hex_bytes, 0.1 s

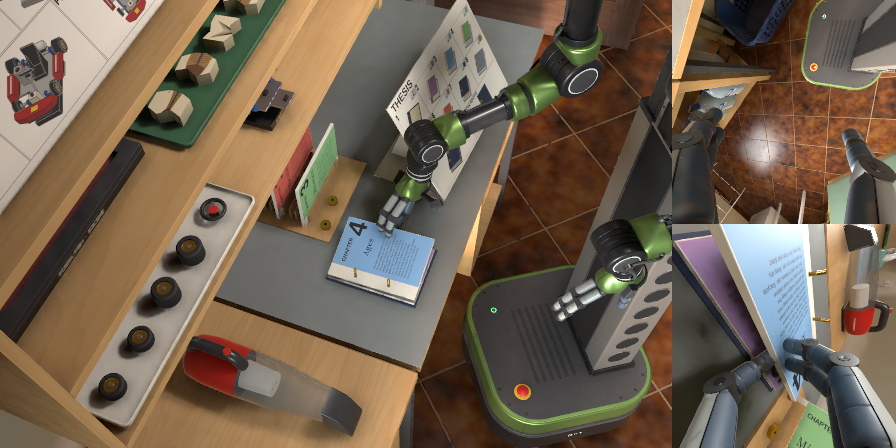R 10 1427 911, -52 65 -56, -41 -76 -50, 4, tips 0 -14 146, 12 7 144, -12 7 144. L 413 1366 668, -27 96 -6, 94 28 22, 126, tips 0 75 145, 12 -74 147, -12 -74 147. Base. Camera 1485, -6 84 55, 100 8 0

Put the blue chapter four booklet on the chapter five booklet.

8007FB80B800800800FFF800800800800800800800800800800800800800800800000800800800800800800800800800800800800
